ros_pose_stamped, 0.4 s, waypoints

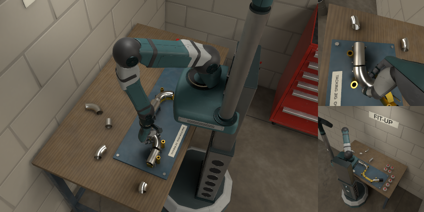R 229 151 921, -47 -37 -80, 63 49 -60, 18, tips 14 22 124, 15 67 125, 7 45 62. Base. Camera 14 849 2162, 16 -58 -80, -96 -27 0
pose: {position: {x: 0.2287, y: 0.1513, z: 0.9209}, orientation: {x: -0.417, y: -0.852, z: 0.284, w: 0.139}}
gripper: {position: 0.0185}
thumb: {thumb_x: 0.0144, thumb_y: 0.0222, thumb_z: 0.1239}
index: {index_x: 0.0147, index_y: 0.0667, index_z: 0.1250}
middle: {middle_x: 0.0069, middle_y: 0.0446, middle_z: 0.0624}
base: {forward: 0.0000, left: 0.0000, turn_left: 0.000}

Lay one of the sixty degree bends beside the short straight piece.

pose: {position: {x: 0.2296, y: 0.1515, z: 0.9041}, orientation: {x: -0.417, y: -0.852, z: 0.283, w: 0.138}}
gripper: {position: 0.0037}
thumb: {thumb_x: 0.0163, thumb_y: 0.0480, thumb_z: 0.1160}
index: {index_x: 0.0189, index_y: 0.0430, index_z: 0.1168}
middle: {middle_x: 0.0069, middle_y: 0.0446, middle_z: 0.0623}
base: {forward: 0.0000, left: 0.0000, turn_left: 0.001}
